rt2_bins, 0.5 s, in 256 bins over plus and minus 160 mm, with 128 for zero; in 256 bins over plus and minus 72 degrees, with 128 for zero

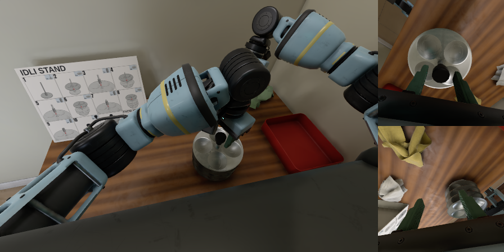R 545 -265 205, -23 33 -92, -81 -59 -1, 70. L 369 -152 194, 1 1 -100, 91 41 2, 50. Base. Camera 156 -14 562, 58 -12 -80, -20 -98 0

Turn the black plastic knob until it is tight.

0 128 128 128 128 128 128 92 128 128 128 127 128 128 155 128 128 128
